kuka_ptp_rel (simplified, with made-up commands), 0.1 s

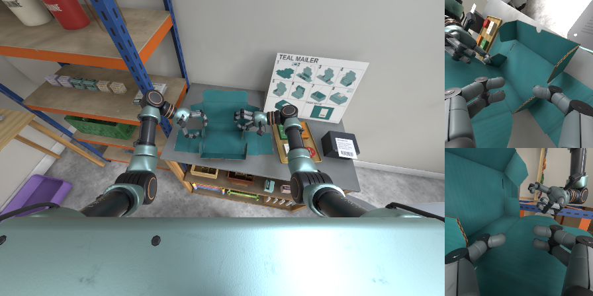R joints 28 5 61 76 -85 -96, 588 -58 115, 11 94 -32, -8 33 94, 39, tips 0 -28 130, 12 28 131, -12 28 131. L joints 28 4 77 52 -102 -50, 549 92 113, -4 -74 -67, -50 60 -63, 40, tips 0 29 130, 12 -28 131, -12 -28 130. Torso joints 703. Base. Head 0 60. Camera 118 1 687, 50 0 -87, 0 -100 0

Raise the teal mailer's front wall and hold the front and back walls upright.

R: GRIP(45.6)
L: PTP_REL {A1 -0.35, A2 1.68, A3 -2.05, A4 2.97, A5 1.09, A6 6.63}
L: GRIP(39.8)
